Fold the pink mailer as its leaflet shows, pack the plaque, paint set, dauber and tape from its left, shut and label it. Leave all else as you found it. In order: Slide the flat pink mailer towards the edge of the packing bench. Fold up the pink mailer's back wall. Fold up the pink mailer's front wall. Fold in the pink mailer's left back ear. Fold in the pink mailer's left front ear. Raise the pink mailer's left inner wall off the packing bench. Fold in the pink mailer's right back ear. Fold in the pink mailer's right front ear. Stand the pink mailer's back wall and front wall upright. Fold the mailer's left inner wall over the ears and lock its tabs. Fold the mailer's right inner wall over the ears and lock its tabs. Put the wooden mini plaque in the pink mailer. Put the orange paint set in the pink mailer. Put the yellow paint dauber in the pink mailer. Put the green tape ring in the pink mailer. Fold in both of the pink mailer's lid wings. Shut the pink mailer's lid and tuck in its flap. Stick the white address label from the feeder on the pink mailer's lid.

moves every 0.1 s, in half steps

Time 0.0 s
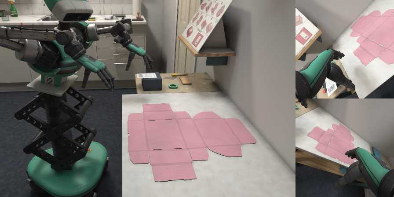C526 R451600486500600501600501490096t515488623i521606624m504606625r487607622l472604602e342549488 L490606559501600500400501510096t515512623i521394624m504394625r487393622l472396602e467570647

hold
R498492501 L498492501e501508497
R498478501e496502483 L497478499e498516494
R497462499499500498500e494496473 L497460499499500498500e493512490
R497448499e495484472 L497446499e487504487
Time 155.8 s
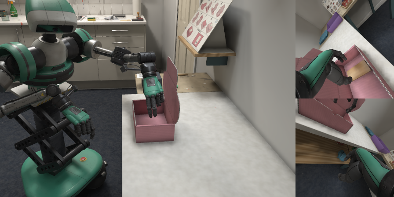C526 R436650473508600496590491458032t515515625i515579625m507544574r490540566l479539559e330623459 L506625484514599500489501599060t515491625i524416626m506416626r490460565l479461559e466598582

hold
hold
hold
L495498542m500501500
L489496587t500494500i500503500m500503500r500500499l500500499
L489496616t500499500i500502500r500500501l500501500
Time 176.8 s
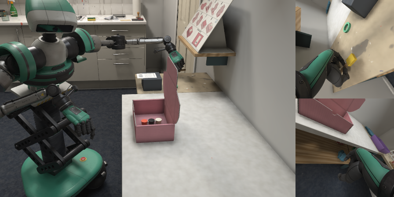C526 R436650473508600496590491458032t515515625i515579625m507544574r490540566l479539559e330623459 L556643657540591508482500598001t518466606i518443608m506456567r490458560l479460554e453600672

L481484462
L463468421
L449462397
L451464396t500497499i501503498
L451468396i501504498l500499499
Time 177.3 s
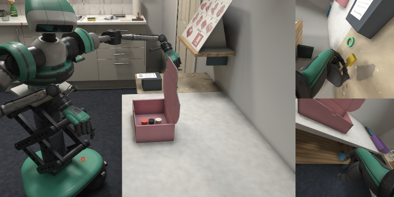C526 R436650473508600496590491458032t515515625i515579625m507544574r490540566l479539559e330623459 L546636636540591508482499598001t518466606i519443608m506456567r490458560l479460554e446592678

L452468397497502499500t500496499m500499499r500500499
L449470397
L448470398t500497499i500503498
L448474398500502500500t500498499
L446476399m500501501r500500501l501501501
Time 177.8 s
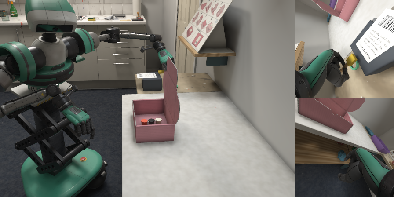C526 R436650473508600496590491458032t515515625i515579625m507544574r490540566l479539559e330623459 L533629610540591508483499599001t517466606i518443608m506455566r490458559l478459553e444589679

L445478397498504501500
L443480398
L443482398e533532473
L445484397500502500500e536536468
L444486396
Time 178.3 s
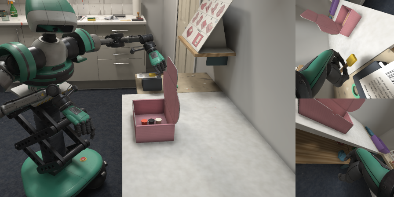C526 R436650473508600496590491458032t515515625i515579625m507544574r490540566l479539559e330623459 L518624584540591506485500599001t517466606i518443607m506456567r490458560l479460554e451597674

L444490396500502500500
L448492395500502500500
L452492393
L455494390500504500500
L459496390
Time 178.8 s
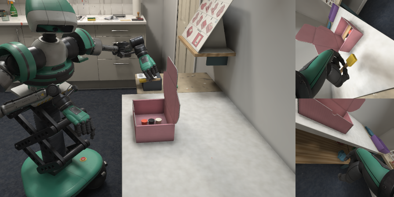C526 R436650473508600496590491458032t515515625i515579625m507544574r490540566l479539559e330623459 L506623556540592506487499599001t517466606i518443607m506456567r490458560l479460554e464608655

L465500388
L471502386499502498500e534514397
L480504385e529506396
L488504385499502498500t501496499i501504498r500500499
L495506382m500499499l500499499
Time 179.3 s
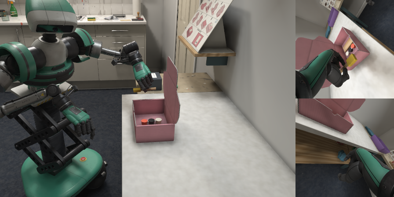C526 R436650473508600496590491458032t515515625i515579625m507544574r490540566l479539559e330623459 L500624527540591506488499599001t518466606i519443607m506456567r490458560l479460554e473612628

L502506382497502499500t501495498m500499498r500499498l500499498
L511510384i501505497m500500497r500499498
L519512386499502498500t500495498i501506497m500500497r500499498l500499498
L525514387r500499498
L527520390m500499499
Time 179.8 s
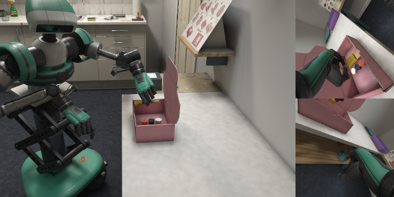C526 R436650473508600496590491458032t515515625i515579625m507544574r490540566l479539559e330623459 L504626497540592506489499599001t518465606i519443608m506456563r490457557l478458552e471609600

L526536400
L523554417
L515582451
L509600484
L504584502497502499500
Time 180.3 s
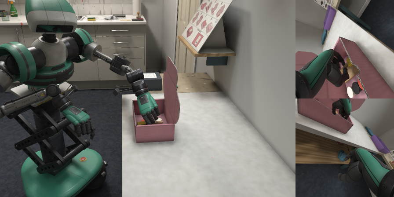C526 R436650473508600496590491458032t515515625i515579625m507544574r490540566l479539559e330623459 L507644483540591505489499599001t518465606i519443608m506455563r490457556l478458551e464611584

L503552505t500496498i500504497e500518510
L501520502t500499499i500502499
Lt500501500i500499500
Lt500501500
Lt500502500i500498500
Lt500503501i500497501
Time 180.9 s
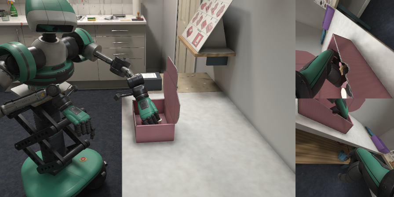C526 R436650473508600496590491458032t515515625i515579625m507544574r490540566l479539559e330623459 L507648483540591504490500599003t517467606i519442607m506455563r490457556l478458551e464613585

L501504502t500506501i499492501m500500502r500501501l500501501
Lt499511500i498486501m500501505r500500503l500500503
Lt500513500i498485500m500502507r500502506l501502505
Lt500511500i498487500m500501507r500501503l501501503
L501502502t500503500m500500506r500503504l501503504
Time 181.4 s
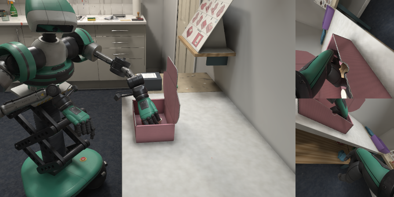C526 R436650473508600496590491458032t515515625i515579625m507544574r490540566l479539559e330623459 L507648483540591504490500599024t517481606i517426606m506457571r490459561l478460556e464613585

L501492502t500499500i500499501m500500504r500501505l501501504
L501476502t500495499i501505500m500500501r500501503l500500502
L503440501t500493499i501509499m500500497r500499498l500499498
L502410499m500500497r500500497l501500497
L500394500t500501501i500499501m500500502r500500502l500500502
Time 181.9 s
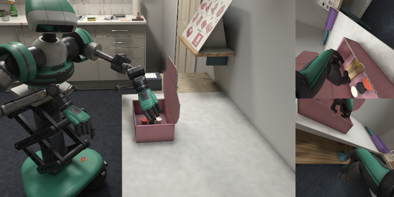C526 R436650473508600496590491458032t515515625i515579625m507544574r490540566l479539559e330623459 L508638483540591504490500599015t517474605i517432606m506456571r490459562l479461556e465609584

L500402500t500501501i500500501m500500503r500500503l500500503
L500436500t500502501i499498501m500500503r500500502
L500474500r500500501
hold
hold
Li500499501
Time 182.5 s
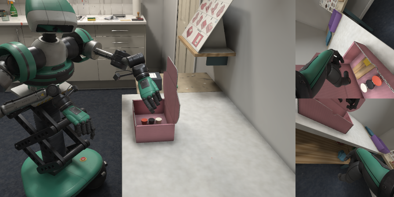C526 R436650473508600496590491458032t515515625i515579625m507544574r490540566l479539559e330623459 L508624483540592504490500599017t517476606i517430607m506457574r490460566l478461559e465603583

Lt501502504i499496506
Lt501510513i498485515
Lt501521517i498473516
Lt499529513i499470509
Lt500525505
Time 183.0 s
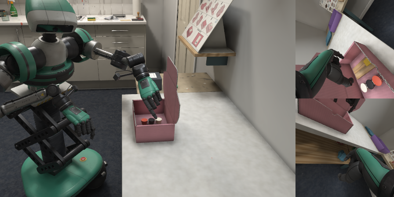C526 R436650473508600496590491458032t515515625i515579625m507544574r490540566l479539559e330623459 L508624483540591504490500599059t517501625i514398625m506457574r490460566l478461559e465603583

Lt499515500i501493499
Lt499506499i501498500
Lt498503499
hold
L498498508t499498501i500502501
L493498543t499491501i499507501
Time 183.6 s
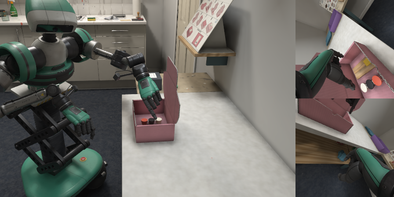C526 R436650473508600496590491458032t515515625i515579625m507544574r490540566l479539559e330623459 L507624483540591504490500599070t515511623i515396624m506457574r490460566l478461559e466603583

L490496584t500489501i500511501
L486498608499498503500t500494500i500506500e535530605
L484496612t500496500i500504500
L483498611501500504500t500495501i500504501m500500499
L482498609502500506500t500498500i500501500m500499500
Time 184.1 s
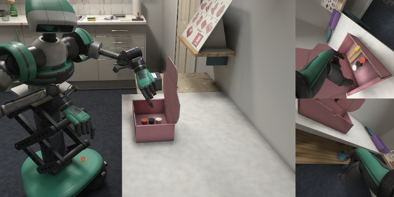C526 R436650473508600496590491458032t515515625i515579625m507544574r490540566l479539559e330623459 L504624508540592503489501599053t515500625i515407626m506457574r490460566l479461559e473610607

L486498611503500508500m500500501
L489498612501500509500m500500501
L494498613501500509500
L501500613500500510500
L513500612501500512500e479490601
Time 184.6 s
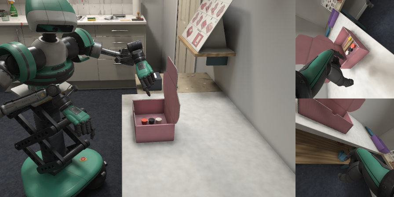C526 R436650473508600496590491458032t515515625i515579625m507544574r490540566l479539559e330623459 L502623536535594503489501599053t515499624i515406625m506456575r490460566l479461559e471613633

L524502610502500513500e476484596
L537502605500500514500
L548508600500500514500
L559510595499500513500
L566512590499500513500
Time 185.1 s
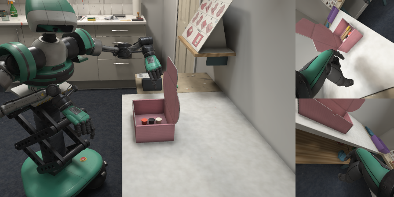C526 R436650473508600496590491458032t515515625i515579625m507544574r490540566l479539559e330623459 L512625562524597503490500599053t515499624i515406625m506456575r490460566l479461559e465609654

L568516589500500510500
L567518588500500510500
L565522589500498507500
L562524588500498507500
L559526591502500506500
